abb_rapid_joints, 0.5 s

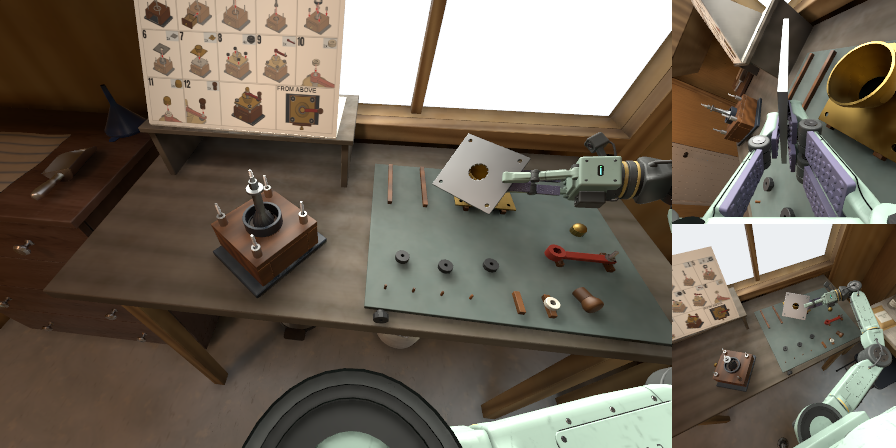R joints 79 89 -86 60 -20 95 -30, 717 -270 118, 25 92 -29, 45 -38 -81, 7. Torso joints 619. Base. Camera 235 10 487, 66 9 -75, 13 -99 0
MoveAbsJ [79.2,88.8,-85.6,60.4,-20.0,94.8,-30.4], vmax, fine, tool0;
g_MoveTo 6.9;
Set_torso [619.5];
Set_base [0.0,0.0,0.0];

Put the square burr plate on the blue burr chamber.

MoveAbsJ [83.2,90.1,-86.2,70.7,-15.6,89.8,-25.9], vmax, fine, tool0;
g_MoveTo 0.0;
Set_torso [620.4];
